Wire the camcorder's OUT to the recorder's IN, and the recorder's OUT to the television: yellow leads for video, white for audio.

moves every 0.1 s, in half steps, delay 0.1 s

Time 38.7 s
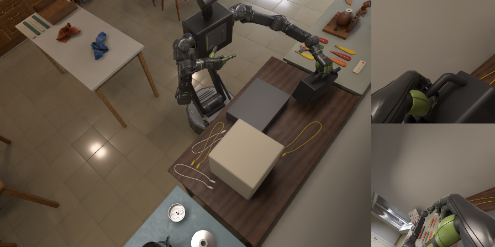C560 R520742492564509576576497436072t515488623i515606624m506544575r490540567l479539560e453814474 L670818495505587450456547577000t517450620i522444624m505457621r488454620l473442608e619799603

Le503494496
hold
hold
hold
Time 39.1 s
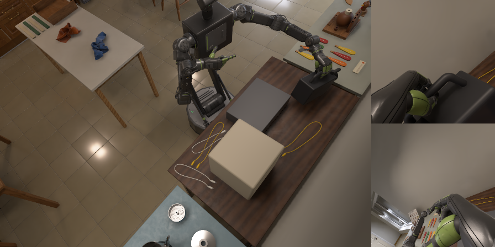C560 R520742492564509576576497436072t515488623i515606624m506544575r490540567l479539560e453814474 L670819495503587450457547578000t517450620i522444624m505457621r488454620l473442608e619799603

hold
hold
L495468503
L495464503
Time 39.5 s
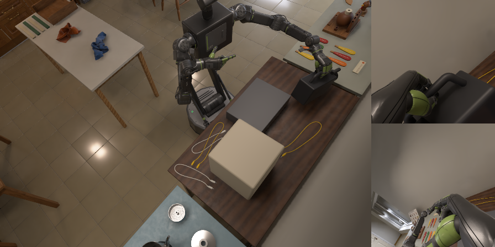C560 R520742492564509576576497436072t515488623i515606624m506544575r490540567l479539560e453814474 L670818495504586450457547577000t517450620i522444624m505457621r488454620l473442608e619798603

L498462502
hold
L495472503
hold
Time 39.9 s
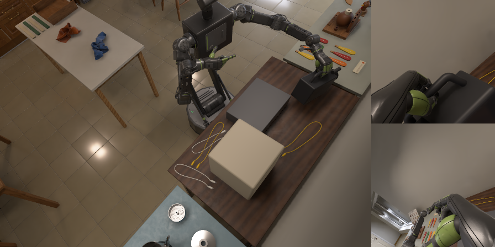C560 R520742492564509576576497436072t515488623i515606624m506544575r490540567l479539560e453814474 L669817495504586450457547577000t517450620i522444624m505457621r488454620l473442608e619798603

hold
L503476509498502498500
L510480512498504498500
L514488514498504500500
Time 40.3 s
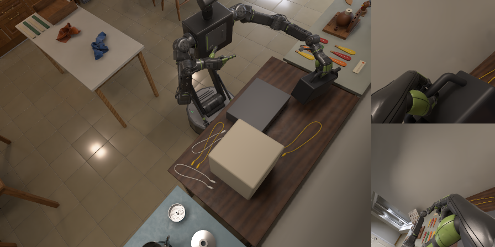C560 R520742492564509576576497436072t515488623i515606624m506544575r490540567l479539560e453814474 L670817496503586450458547578000t517450620i522444624m505457621r488454620l473442608e619798603

L514492514498504500500
L508496513498504498500
L501496508
L495492503
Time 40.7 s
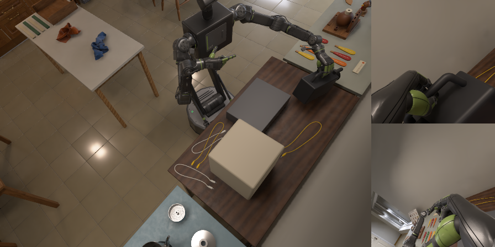C560 R521742492564509576576497436072t515488623i515606624m506544575r490540567l479539560e453814474 L673822498502586449461547579000t517450620i522444624m505457621r488454620l473442608e618800602

L492486499e501500490
L482486495e503500492
L473490492500500500500e499502496
L469494489e499504496
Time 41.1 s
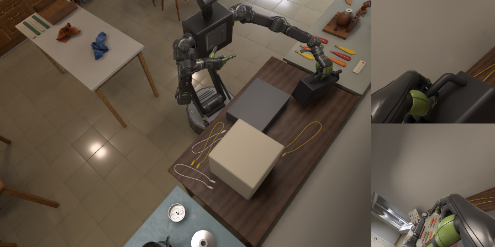C560 R520742492564509576576497436072t515488623i515606624m506544575r490540567l479539560e453814474 L671825496502586449461547579000t517450620i522444624m505457621r488454620l473442608e617801602

L469496489e499504496
L469498489e499506496
L473498490498498500500e499504496
L477500493498496500500e499504496
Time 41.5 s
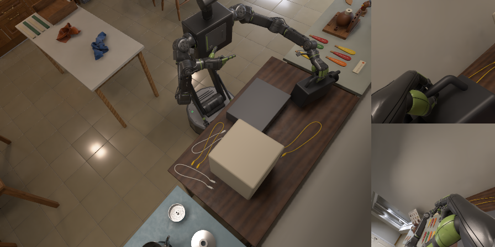C560 R520742492564509576576497436072t515488623i515606624m506544575r490540567l479539560e453814474 L665828493502586449461547579000t516450620i522444624m505457621r488454620l473442608e617803602

L482498497e499504496
L488500500e499504494
L494500501500496502500e499502494
Le501500494
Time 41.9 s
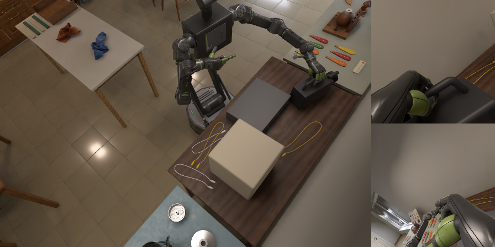C560 R520742492564509576576497436072t515488623i515606624m506544575r490540567l479539560e453814474 L662830491503586449461548578000t516450620i522444624m505457621r488454620l473442608e616804602

hold
hold
hold
L501498508
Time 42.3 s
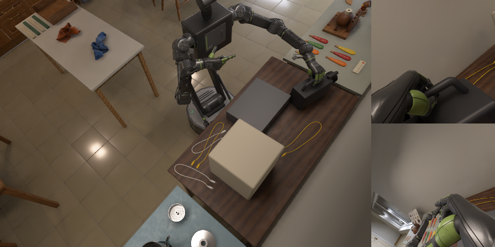C560 R520742492564509576576497436072t515488623i515606624m506544575r490540567l479539560e453814474 L661830491503586449460548578000t516450619i522444624m505457621r488454620l473442608e616804602

L499502506
L499506506r501504498
L501516506t504472482i497519491m500505497r500503499
Lt501490495i499507498m500502499r500501500
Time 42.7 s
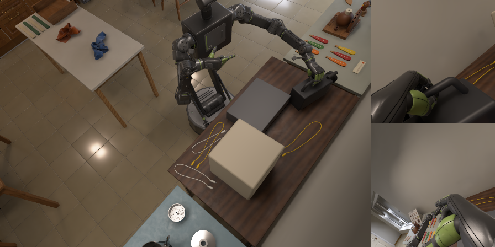C560 R519742492564509576576497436072t515488623i515606624m506544575r490540567l479539560e453814474 L660831490503585448460548578000t517449619i523444624m505457621r489455620l473442608e615805601

L503510509502500500500t499502500i498499500m500499500r500498500l500499500
Lt497504500i495497500m499497500r500495500l500497500
Lt498505501i499496500m500494501r500494500l500494500
Lt498523504i500484501m499474504r500481502l499486501
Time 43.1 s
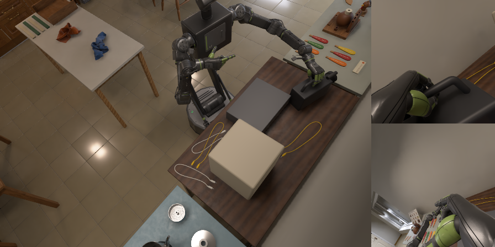C560 R520742492564509576576497436072t515488623i515606624m506544575r490540567l479539560e453814474 L662831491504585448459549577000t517451619i523441625m505456621r488452620l473440608e615805602

Lt498528505i500483501m499467504r500478502l500486501
Li498489500m499478502l500488500
L496504501t499515502m500491501r499488500
Lt499515502l500497500
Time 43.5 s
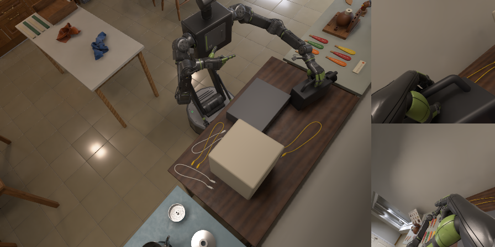C560 R520742492564509576576497436072t515488623i515606624m506544575r490540567l479539560e453814474 L662831491503585448459549577030t516470623i522425625m504426625r488430622l472424609e615805601

Lt499516502i499500500
R498498502 Lt499517502
Lt499518502
Lt499519502
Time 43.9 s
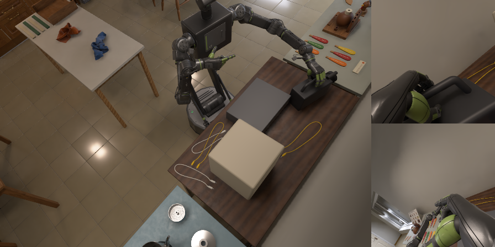C560 R520742492564509576576497436072t515488623i515606624m506544575r490540567l479539560e453814474 L662831491503585448459549577034t515474623i521425625m504425625r487425621l472422609e615805601

L495512507t500525500i500495500m500495499r500495500l500495500
L494502513t500527500m500495500
L493490521t500528499
L493468533t499523499r500498500
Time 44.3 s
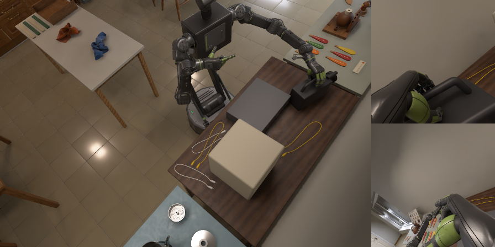C560 R520742492564509576576497436072t515488623i515606624m506544575r490540567l479539560e453814474 L661829492503585448460549577051t516486624i521421625m504421625r487420621l472418609e616804603

L494448542
L497430544t500495501e516458545
L496430542t500485501
L494454527t500484501
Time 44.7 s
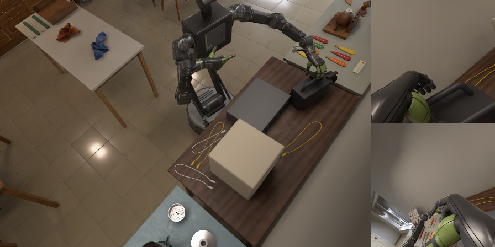C560 R520742492564509576576497436072t515488623i515606624m506544575r490540567l479539560e453814474 L661817501503586448459548578065t515500624i521420625m504420625r487419621l472418609e619796613

L495482509
hold
hold
hold
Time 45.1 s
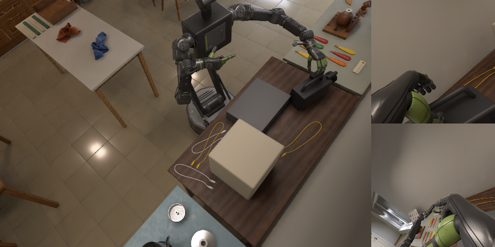C560 R520742492564509576576497436072t515488623i515606624m506544575r490540567l479539560e453814474 L661813503503586449459548578052t515487624i521420625m504420625r487419621l472418609e619795615

hold
L498500502
L498504502
L498506502
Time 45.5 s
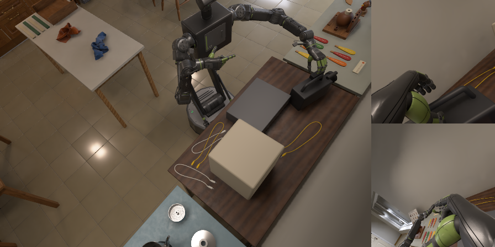C560 R520742492564509576576497436072t515488623i515606624m506544575r490540567l479539560e453814474 L661814503503586449459548578052t515487624i521420625m504420625r487419621l472418609e619795615

L498504502
hold
L496498501
hold
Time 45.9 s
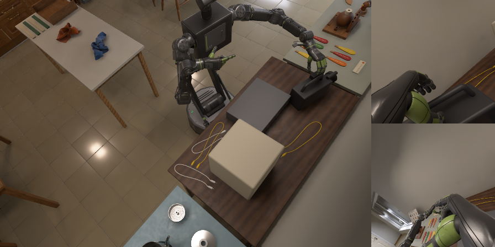C560 R520742492564509576576497436072t515488623i515606624m506544575r490540567l479539560e453814474 L661815503503586449459548578052t515487624i521420625m504420625r487419621l472418609e619795615

hold
R496518489497502504500t500503501i500497501m500500499r500500499
R493540477493504509500t500512503i500488503m500500498r500500498l500501499
R493558465490506513500t500505501i500495501m500500499r500500499l500501500
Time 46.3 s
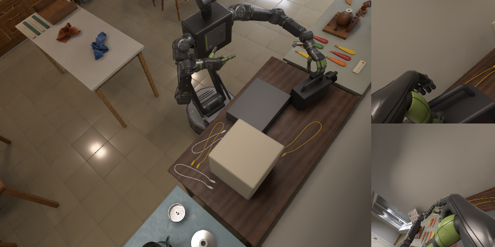C560 R520745490565511575576498435069t515489624i515604624m506544574r490540566l479539560e451815475 L661815503503586449459548578052t515487624i521420625m504420625r487419621l472418609e619795615

R492572458487508516500t500523503i500478503m500500498r500501498l500500498
R491584450485510520500t500500499i500500499m500500501r500500501l500500501e467524531
R492590446485510522500t500508501i500491501m501500500r500500499l500500499e469522532 L496494501
R494594447485510522500t500494498i500506498m500500501r500500501l500500501e468518528 L491478503502500502500t500499500
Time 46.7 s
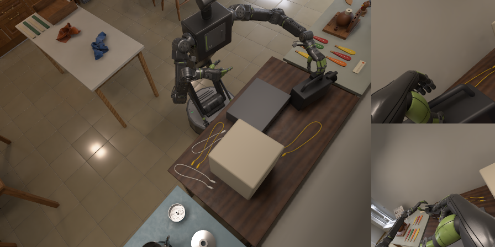C560 R519762479567527569572501430049t515503626i515590627m506544573r490540566l479539559e443821482 L661815503503586449459548578052t515487624i521420625m504420625r487419621l472418609e618795615

R496596447484510524500t500501500i500499500e466514525 L481462505503502507500t500497500i500502500m500502500r500503500l500502500
R494594447484510524500t501519500i501482500m500500498r500501498l500500499e470510522 L454464511504504515500t501490499i500505500m500503499
R494592447484510524500t500502498i500499498m500500501r500500501l500500501e475506519 L424478519506504525500t500496500m500505500r500504500l500504500
R494594447486508526500t499502492m500500501r500500501e478506515 L403484524509504534500t500493500i500504500m500503500r500504500l500504500
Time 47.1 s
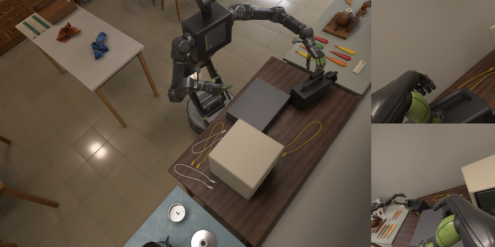C560 R518784467565546560566504425036t516511626i516581627m506544573r490541565l478539559e437824488 L653809505495587451457543580044t515481624i521423625m504422625r487422621l472419609e619791619

R494594447486508526500i499506491 L397482525509504536500t501480496i500511498m500507499r500506500l500506500
R494596448486508524500t499500493i499499492 L393484525509504538500t500497500i500502500m500501500
R494596448487508522500t500503491i500492486 L393484525508502540500t501485496i500509499m500506499r500505500l500505500
R492596448489508523500t501505491i500496492 L395484527506502539500t499506502i500500501m500503501
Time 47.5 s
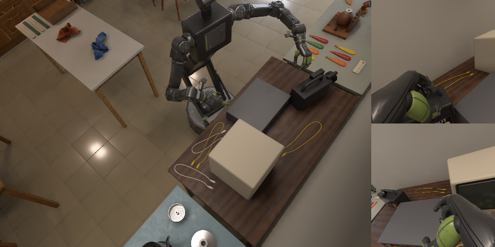C560 R517806454558564551560509421040t515509617i515584618m506544574r490540566l478539560e433824490 L630806510470585457450524583027t516471623i521430625m504427625r487428621l472426609e619785626

R492596448489508523500t501505492i501496493 L397484527507500537500t500494499i500504500m500502500r500504500l500504500
R491596450491508523500t501505494i501496496 L408486523505498533500t499506502i500500501m500503501
R492594448491508523500t501507497i501495497 L424486519504498529500t501494498i500504499m500502499r500503500l501503500
R494592447491508523500t500505499i500496499 L443490514503498523500t500504501i500501500m500503500
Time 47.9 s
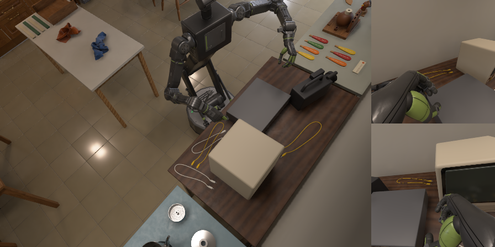C560 R515829442548576543554513417029t516516607i516577608m506544574r490540566l478539560e432825491 L608803515449576460445507583022t515469623i521434625m504432625r487432621l472430609e618779632

R494594445491506523500t500505500i500495500 L458492510502500516500t501494499i500504499m500502499
R494592445490506525500i500495500 L477494507501500508500t499505502i500499501m500501501
R495590449491508523500t501507500i500495500 Lt500494499i500503500m500502500
R497584465494506515500t501502500i501495500 Lt499505501i500498501m500500501
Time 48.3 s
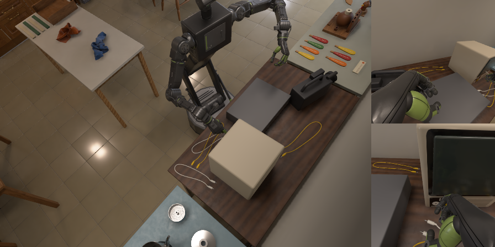C560 R514850429535586536547517413020t516522607i517571608m506544574r490540566l478539560e437825489 L600801517442571460444500583019t515468624i521436625m504434625r487434621l473432609e618777633

R497572481497502510500i501495500
R497556493497502504500t500501500
R498540500t500503500
R498520502t500503499i500497499l501500499
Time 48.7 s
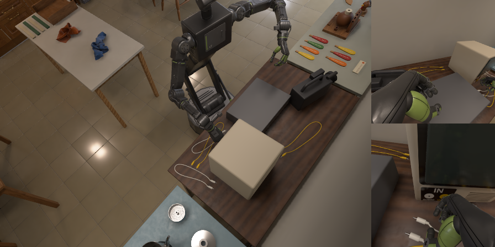C560 R513866425531589533545518412015t517525607i518566608m506544574r490540566l478539560e440826490 L601801517442571460444500583022t515472624i521435626m504434626r487434621l473432609e618776633

Rt501507497i501492497m500500497r500500497l501500497
Rt501501500i500501500m500500501r499500500l501500500
Rt500499501m500500501r500500501l500500501
hold
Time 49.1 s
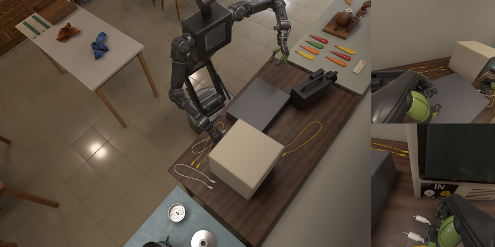C560 R513867425531589533544517412009t518530606i518563607m506543574r490540565l479539559e440827490 L601801517442571460444500583023t515472624i521435626m504434626r487434621l473432609e618777633

hold
hold
R498496502
hold
hold
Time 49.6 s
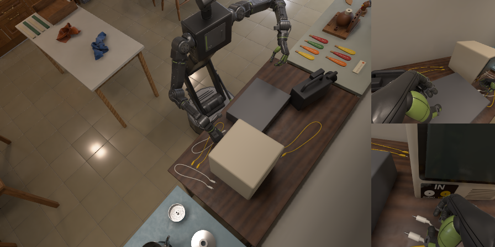C560 R513867425531589533544517412012t517528606i518566607m506543574r490540566l479539560e439827490 L601801517442571460444500583023t515472624i521435626m504434626r487434621l473432609e618777633

hold
R502498502
R506500503
R509500505500498500500
R509502505
R507502505
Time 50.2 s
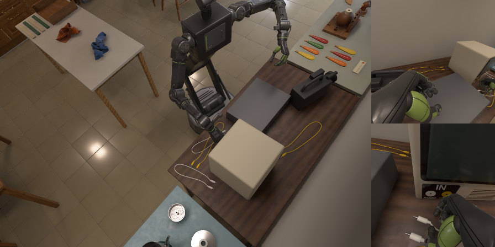C560 R515867426530589533545517412012t517528606i518566607m506543574r490540566l479539560e441827490 L601801517442571460444500583023t515472624i521435626m504434626r487434621l473432609e618777633

R507502505500498500500
R507502505
R507502505
R507502505
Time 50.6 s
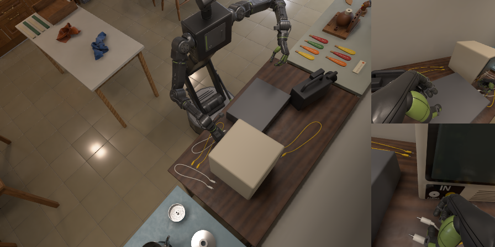C560 R517868427530589534546518413012t517528606i518566607m506543574r490540566l479539560e442827490 L601801517442571460444500583023t515472624i521435626m504434626r487434621l473432609e618777633

R509504505500498500500
R509504505
R507502505
R507502505
